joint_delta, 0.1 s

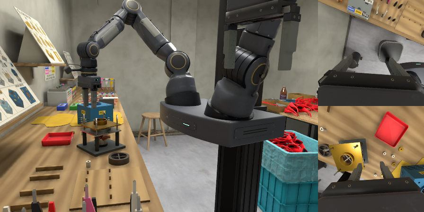R joints 25 32 25 105 -43 53 7, 447 -262 165, 0 1 -100, 31 -95 0, 53. L joints 4 -6 -25 102 -21 75 -24, 299 438 343, 0 0 -100, 0 -100 0, 110. Torso joints 583. Base. Camera 654 744 337, -46 -87 -17, -88 47 2

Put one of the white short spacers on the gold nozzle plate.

R556533495464475489449474 B500500500
